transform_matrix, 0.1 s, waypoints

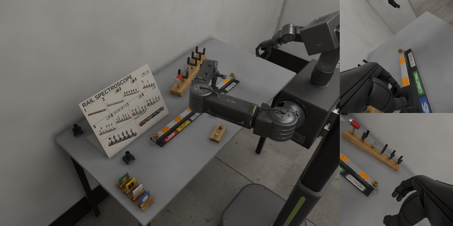R 438 -392 212, 0 0 -100, 100 0 0, 37, tips 13 15 105, 20 64 105, 6 64 105, -8 34 56, -18 33 50. L 537 -81 141, -1 1 -100, -35 94 1, 9, tips 13 -24 104, 13 -53 105, 5 -38 52, -9 -36 47, -18 -35 43. Base. Camera -100 952 1113, 48 -52 -71, -73 -68 -1
right matrix: 0.001 1.000 0.000 0.438 1.000 -0.001 -0.002 -0.392 -0.002 0.000 -1.000 0.212; gripper: 0.037; thumb: 0.013 0.015 0.105; index: 0.020 0.064 0.105; middle: 0.006 0.064 0.105; ring: -0.008 0.034 0.056; little: -0.018 0.033 0.050
left matrix: -0.936 -0.353 -0.009 0.537 -0.353 0.936 0.007 -0.081 0.006 0.009 -1.000 0.141; gripper: 0.009; thumb: 0.013 -0.024 0.104; index: 0.013 -0.053 0.105; middle: 0.005 -0.038 0.052; ring: -0.009 -0.036 0.047; little: -0.018 -0.035 0.043
base: 0.000 0.000 0.000

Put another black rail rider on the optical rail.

right matrix: 0.014 1.000 0.001 0.438 1.000 -0.014 -0.003 -0.391 -0.003 0.001 -1.000 0.212; index: 0.021 0.063 0.105; ring: -0.008 0.034 0.054
left matrix: -0.935 -0.356 0.002 0.572 -0.356 0.935 0.000 -0.146 -0.002 -0.001 -1.000 0.106; gripper: 0.000; thumb: 0.014 -0.038 0.100; index: 0.015 -0.039 0.101; middle: 0.005 -0.037 0.054; ring: -0.008 -0.035 0.048; little: -0.018 -0.034 0.043
